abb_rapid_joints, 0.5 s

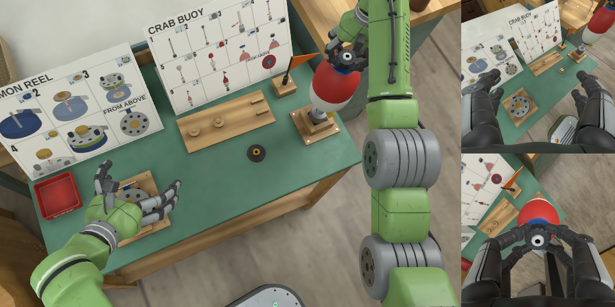R joints 28 41 57 12 55 -141 164, 587 -469 373, 0 1 -100, -73 -68 -1, 20, tips 19 -18 145, 18 18 145, -18 17 145, -18 -17 145. L joints 0 -25 71 88 71 -114 97, 537 58 407, 54 -54 -64, -71 -70 0, 124, tips 19 70 147, 18 -70 146, -18 -70 147, -18 70 147. Torso joints 838. Camera 281 -1 1157, 28 -16 -95, -48 -87 0
T_ROB_R: MoveAbsJ [28.4,41.3,56.9,11.6,55.4,-141.4,164.0], vmax, fine, tool0;
T_ROB_R: g_MoveTo 20.3;
T_ROB_R: Set_thumb [19.3,-18.3,145.2];
T_ROB_R: Set_index [18.4,18.0,145.0];
T_ROB_R: Set_middle [-18.4,16.6,145.1];
T_ROB_R: Set_ring [-18.4,-17.2,144.9];
T_ROB_L: MoveAbsJ [-0.2,-25.1,71.4,88.2,70.8,-114.3,97.1], vmax, fine, tool0;
T_ROB_L: g_MoveTo 123.9;
T_ROB_L: Set_thumb [18.6,70.3,146.5];
T_ROB_L: Set_index [18.4,-69.5,146.4];
T_ROB_L: Set_middle [-18.4,-70.0,146.8];
T_ROB_L: Set_ring [-18.4,69.7,146.8];
Set_torso [837.6];

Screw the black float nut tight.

T_ROB_R: MoveAbsJ [28.3,41.9,56.4,11.6,55.8,-141.8,162.1], vmax, fine, tool0;
T_ROB_R: g_MoveTo 22.5;
T_ROB_R: Set_thumb [19.3,-19.3,145.2];
T_ROB_R: Set_index [18.4,19.1,145.1];
T_ROB_R: Set_middle [-18.4,17.7,145.1];
T_ROB_R: Set_ring [-18.4,-18.3,145.0];
T_ROB_L: MoveAbsJ [-0.2,-25.2,71.4,88.3,70.8,-114.3,97.1], vmax, fine, tool0;
T_ROB_L: g_MoveTo 124.3;
T_ROB_L: Set_index [18.4,-69.6,146.3];
T_ROB_L: Set_middle [-18.4,-69.8,146.9];
